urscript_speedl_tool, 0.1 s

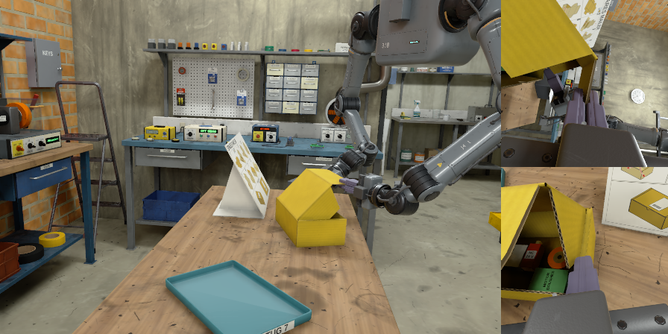R 232 381 1432, -79 51 -34, -40 1 92, 0. L 300 293 1212, -54 -2 84, 2 -100 -1, 6. Base. Camera 482, 1 20 98, 100 -3 0

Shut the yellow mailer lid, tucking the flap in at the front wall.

speedl(in_tool([0.000, 0.000, 0.000, 0.00, 0.00, 0.00]), a=5) # right
rq_move(254) # right
speedl(in_tool([-0.019, -0.027, -0.010, -0.16, -0.03, 0.33]), a=5) # left
rq_move(135) # left
set_base([0.000, 0.000, 0.00])
